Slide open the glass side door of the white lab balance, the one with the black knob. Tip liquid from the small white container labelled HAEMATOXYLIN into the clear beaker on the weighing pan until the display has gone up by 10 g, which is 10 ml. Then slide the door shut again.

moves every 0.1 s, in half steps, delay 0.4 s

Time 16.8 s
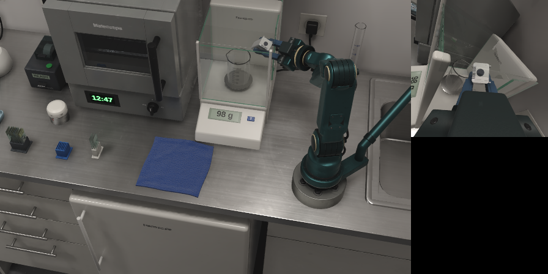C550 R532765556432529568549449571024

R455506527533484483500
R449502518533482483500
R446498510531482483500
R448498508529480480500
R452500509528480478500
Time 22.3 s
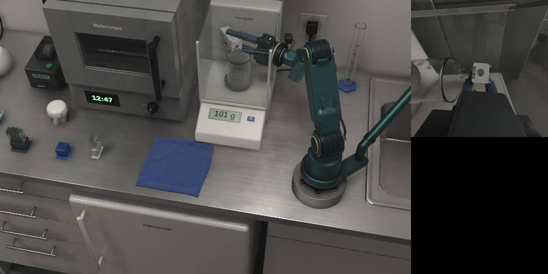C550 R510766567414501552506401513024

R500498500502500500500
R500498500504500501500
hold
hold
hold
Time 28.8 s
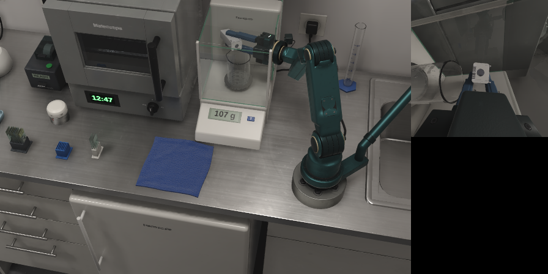C550 R510767567416510553504403525024

hold
hold
hold
hold
hold
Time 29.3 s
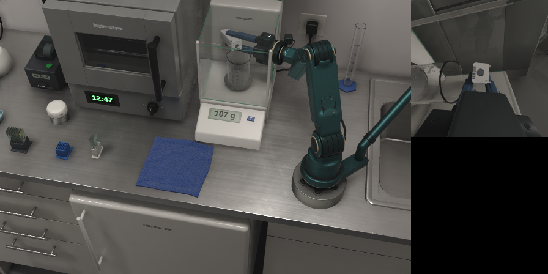C550 R510767567416510553504403525024

hold
hold
hold
hold
hold
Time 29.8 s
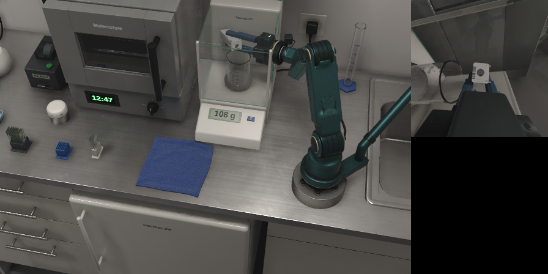C550 R510767567416510553504403525024

hold
hold
hold
hold
hold
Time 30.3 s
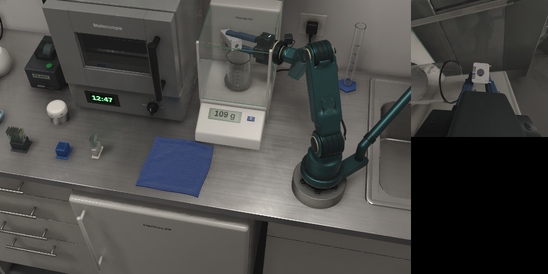C550 R510767567416510553504403525024

hold
hold
hold
hold
hold
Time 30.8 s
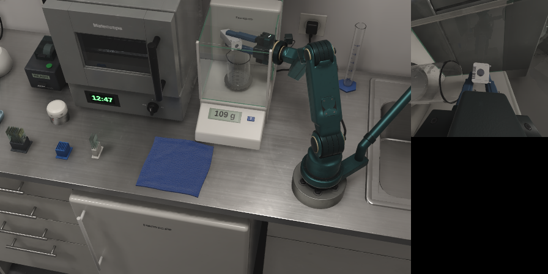C550 R510767567416510553504403525024

hold
hold
hold
hold
R500500500492500501500
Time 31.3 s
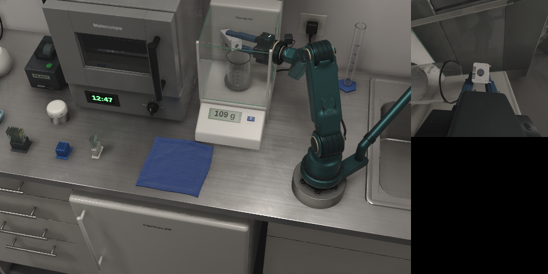C550 R510767567416510553504403525024

R500502498486502502500
R505502495477506506500
R510500489472510512500
R519498485471512518500
R527496482473514520500
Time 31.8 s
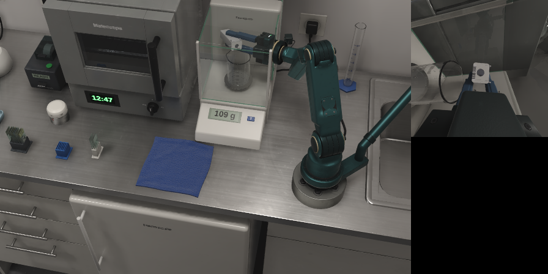C550 R510767567416511553504404527024

R537498486474516522500
R542498488474518522500
R550500494473520520500
R554502492471520518500
R553500486469520517500
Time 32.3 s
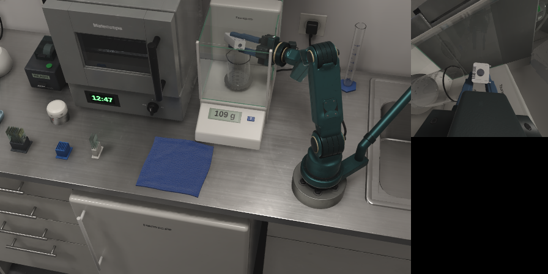C550 R513767564419514557516412545024

R548498479469518517500
R541494472467516515500
R535492471466514513500
R529490472466512511500
R526490476465514507500
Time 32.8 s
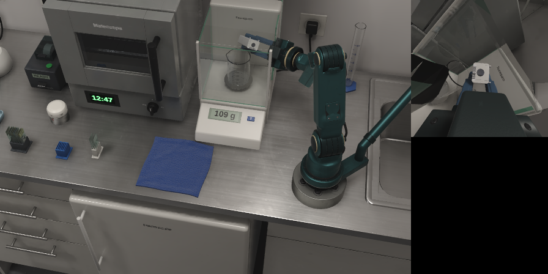C550 R524767562425516565535427558024

R524496479465516505500
R521500483465518505500
R518506487468522507500
R518506491470524507500
R515502496476528510500
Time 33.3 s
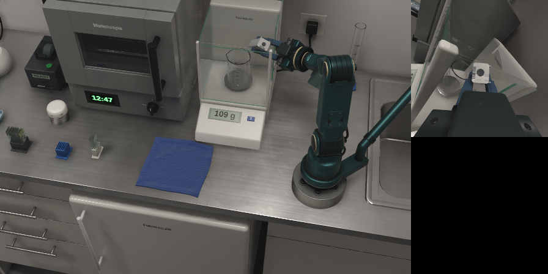C550 R531765557431527567547446570024

R516496501480530511500
R514492498486532514500
R516494490488534512500
R520502475491528505500
R526510462491520494500
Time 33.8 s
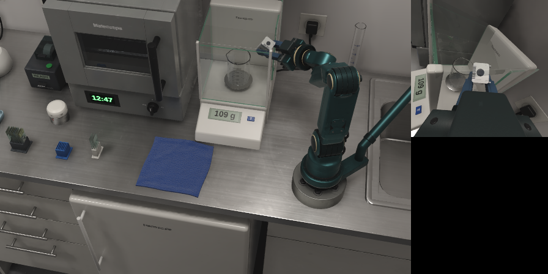C550 R535766555441539571562465570024

R535514455493508481500
R542514454496502473500
R539514460496496471500
R532516465494496475500
R523518471489496478500
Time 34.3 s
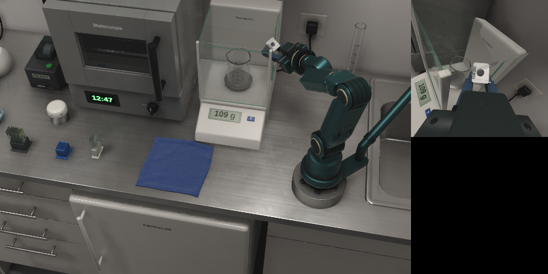C550 R540765551455542579576471559024

R516516474488496484500
R511510483
R506506491497498495500
hold
hold
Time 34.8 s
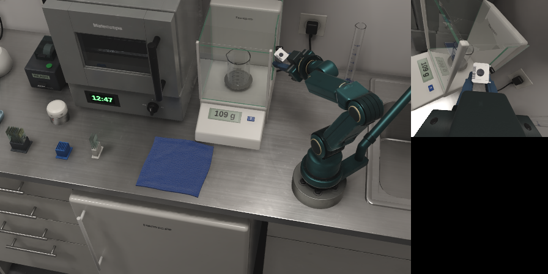C550 R547769543463553576568460561024

hold
hold
hold
R503510478493496491500
R507522455487488482500
